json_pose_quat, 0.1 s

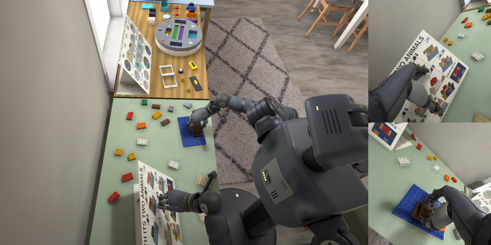R 207 -457 58, 1 1 -100, 100 -7 1, 42, tips 15 17 124, 23 74 125, 6 74 125, -10 42 56, -22 42 51. L 420 -60 202, 0 0 -100, -82 57 0, 96, tips 15 12 123, 21 -106 124, 4 -106 125, -13 -107 122, -28 -104 102. Base. Camera 533 179 1159, -20 -52 -83, -96 25 8
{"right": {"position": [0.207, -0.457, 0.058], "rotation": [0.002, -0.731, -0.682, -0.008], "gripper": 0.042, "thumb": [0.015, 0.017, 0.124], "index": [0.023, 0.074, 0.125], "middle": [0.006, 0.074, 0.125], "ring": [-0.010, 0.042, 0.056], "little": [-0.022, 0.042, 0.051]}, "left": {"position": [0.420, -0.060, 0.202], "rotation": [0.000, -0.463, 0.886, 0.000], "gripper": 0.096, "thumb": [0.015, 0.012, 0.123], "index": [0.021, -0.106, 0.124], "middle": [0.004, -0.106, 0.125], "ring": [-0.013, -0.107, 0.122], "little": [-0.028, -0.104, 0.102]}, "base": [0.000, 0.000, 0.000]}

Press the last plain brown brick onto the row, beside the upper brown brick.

{"right": {"position": [0.207, -0.457, 0.056], "gripper": 0.028, "thumb": [0.016, 0.036, 0.121], "index": [0.023, 0.065, 0.124], "middle": [0.006, 0.065, 0.123], "ring": [-0.011, 0.042, 0.056]}}
